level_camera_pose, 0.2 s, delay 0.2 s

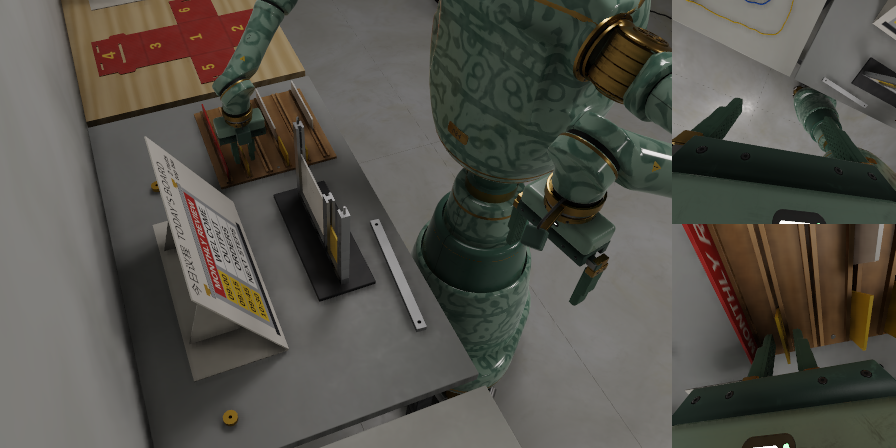R -226 1118 1147, 0 100 -1, 93 0 36, 26. L 283 716 525, 0 100 -1, -55 0 84, 110. Base. Camera 1155, 0 77 64, 100 0 0
R444779537500600499593500536026 L571679381500600499445500584110 B500500500

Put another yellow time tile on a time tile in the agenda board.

R444780537500600499593500536000
